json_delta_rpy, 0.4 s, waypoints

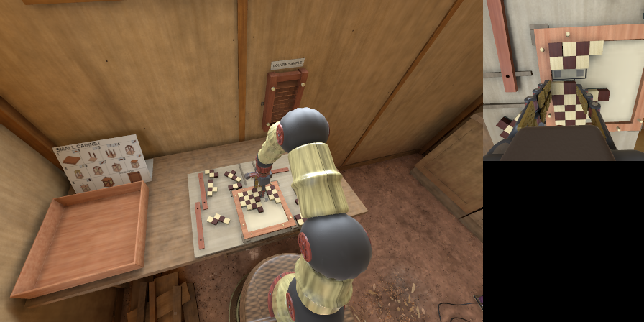R 552 -22 64, 0 0 -100, -100 -8 0, 54. Base. Camera 54 178 969, 62 -11 -77, -18 -98 0

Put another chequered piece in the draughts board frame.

{"arm": {"position": {"x": 0.4, "y": 2.0, "z": -10.0}, "rotation": {"roll": 0.3, "pitch": 0.4, "yaw": 0.0}, "grip": 0.35}, "base": {"forward": 0.1, "left": -1.0, "turn_left": 0.0}}
